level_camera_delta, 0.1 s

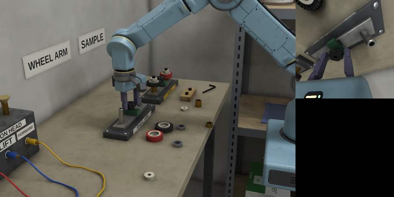R -80 417 1028, 0 100 0, -66 0 -75, 43. Camera 1337, -1 36 93, 100 3 0

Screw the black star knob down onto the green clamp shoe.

R510500496500442500500
